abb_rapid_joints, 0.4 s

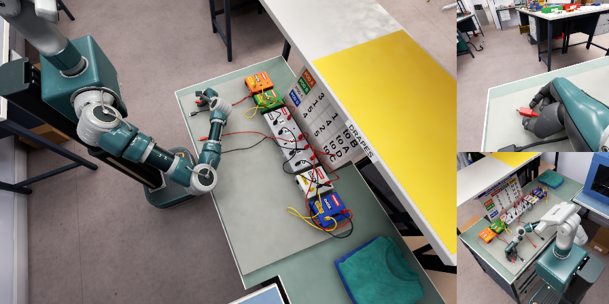R joints 46 39 -73 103 97 -47 0, 376 67 845, -56 37 -74, 55 84 0, 11, tips 16 28 124, 16 64 125, 6 44 75, -10 40 66, -21 39 60. Torso joints 705. Base. Camera 325 -591 1723, 9 37 -92, 94 -35 -5
MoveAbsJ [46.4,39.1,-73.4,103.2,97.3,-46.8,-0.3], vmax, fine, tool0;
g_MoveTo 10.9;
Set_thumb [16.3,28.1,124.2];
Set_index [15.5,64.3,125.1];
Set_middle [6.3,43.6,74.9];
Set_ring [-10.0,40.2,66.4];
Set_little [-20.9,39.0,60.0];
Set_torso [704.8];
Set_base [0.0,0.0,0.0];

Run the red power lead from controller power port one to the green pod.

MoveAbsJ [46.1,39.0,-73.6,103.2,97.1,-46.5,-0.4], vmax, fine, tool0;
g_MoveTo 0.0;
Set_thumb [14.4,34.9,123.7];
Set_index [15.6,58.0,125.2];
Set_middle [6.2,42.8,74.3];
Set_ring [-9.8,40.3,66.8];
Set_little [-20.6,39.0,60.0];
Set_base [-0.1,0.0,0.0];
